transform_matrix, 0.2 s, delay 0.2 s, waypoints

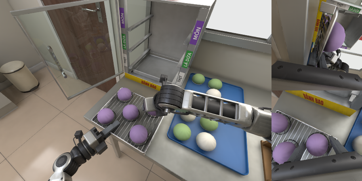R 432 -80 51, 47 7 -88, 14 -99 0, 79. L 359 78 29, 69 -72 0, -1 0 100, 5. Base. Head 0 47. Camera 120 0 491, 68 0 -73, 0 -100 0
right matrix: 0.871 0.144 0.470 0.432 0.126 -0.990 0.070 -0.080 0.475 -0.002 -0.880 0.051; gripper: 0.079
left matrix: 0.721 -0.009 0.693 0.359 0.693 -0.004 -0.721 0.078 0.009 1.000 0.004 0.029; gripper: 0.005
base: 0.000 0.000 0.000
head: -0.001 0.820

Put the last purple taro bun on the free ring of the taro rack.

right matrix: 0.873 0.144 0.466 0.432 0.128 -0.990 0.067 -0.080 0.471 0.001 -0.882 0.055
left matrix: 0.721 -0.021 0.693 0.359 0.693 0.009 -0.721 0.077 0.009 1.000 0.021 0.031; gripper: 0.000
head: -0.004 0.819
